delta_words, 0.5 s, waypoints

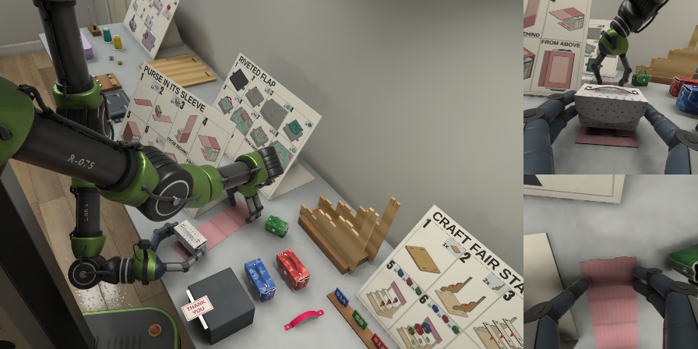R 19 849 745, 1 100 -1, 71 -1 -71, 59, tips 0 -38 145, 12 38 147, -12 38 146. L -122 826 603, 70 7 71, 71 0 -71, 87, tips 0 52 145, 12 -53 147, -12 -52 147. Base. Camera 1725, 6 69 73, 100 -9 0

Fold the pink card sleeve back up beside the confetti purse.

R right 2 near 4 tipaway 0 close 15t500513498i500488498m500488498 L right 2 up 1 near 6 tipaway 0 close 15t500478499i500519500m500518500 B500500500
